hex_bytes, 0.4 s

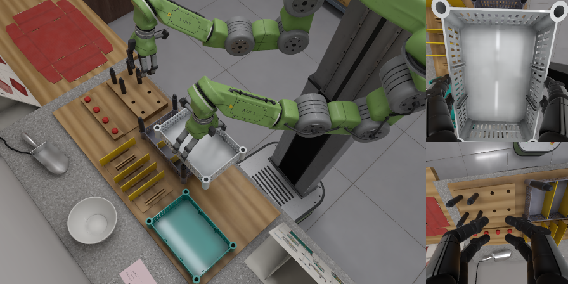R -184 973 807, -17 98 -12, 60 0 -80, 28, tips 18 -22 147, 18 22 147, -18 22 147, -18 -21 147. L 21 974 535, -3 100 4, 74 0 67, 126, tips 18 83 141, 18 -82 142, -18 -82 141, -18 83 140. Base. Camera 1184, 6 88 48, 100 -6 0

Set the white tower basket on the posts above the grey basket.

800800804800800800C78800800800800800800800800800800800800C357F58B58008008000008007F280A8007F48038008008008007F180C800800800
